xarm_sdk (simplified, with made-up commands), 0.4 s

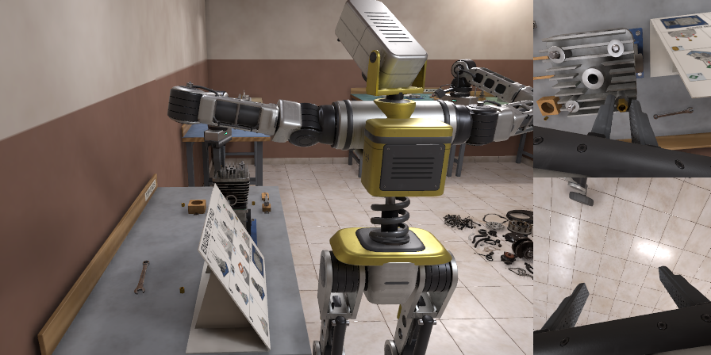R 400 -339 1141, 1 0 -100, 87 50 1, 100. L 297 468 1051, 0 0 -100, -95 30 0, 22. Base. Camera -977 339 1431, 95 -2 -32, -2 -100 0
right.set_servo_cartesian([400.3, -339.4, 1141.4, 179.7, 0.0, 120.1])
right.set_gripper_position(769)
left.set_servo_cartesian([297.5, 467.6, 1050.8, 179.9, 0.1, -107.7])
left.set_gripper_position(171)
base.move(0.0, 0.0, 0.0)

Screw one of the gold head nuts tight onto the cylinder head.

left.set_servo_cartesian([297.7, 467.6, 1051.0, 179.9, 0.0, -52.6])
